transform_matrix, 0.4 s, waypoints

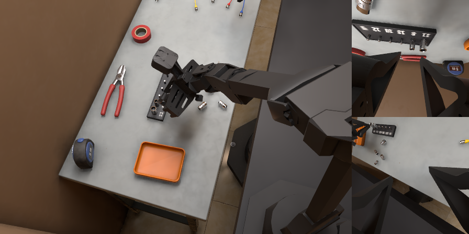R 313 -92 144, 27 51 -81, 56 -77 -30, 66. L 431 236 70, 68 -4 -73, 14 99 8, 35. Camera 235 586 735, 19 -40 -89, -95 -29 -8
right matrix: 0.784 0.557 0.273 0.313 0.371 -0.774 0.513 -0.092 0.497 -0.301 -0.814 0.144; gripper: 0.066
left matrix: -0.720 0.136 0.681 0.431 0.152 0.988 -0.036 0.236 -0.678 0.077 -0.731 0.070; gripper: 0.035

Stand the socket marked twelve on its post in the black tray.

right matrix: 0.786 0.555 0.273 0.313 0.369 -0.775 0.514 -0.092 0.497 -0.303 -0.813 0.144
left matrix: -0.841 0.258 0.476 0.428 0.290 0.957 -0.006 0.217 -0.457 0.133 -0.879 0.082
